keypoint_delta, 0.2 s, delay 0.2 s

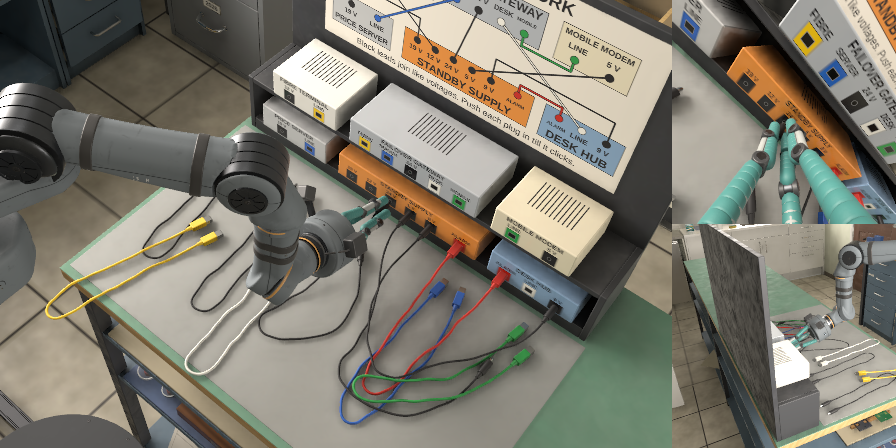R 120 1201 947, 59 34 73, 22 -94 26, 13. Base. Camera 1257, 3 80 60, 100 -4 0

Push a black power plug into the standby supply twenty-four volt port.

R508500509502488504497513497
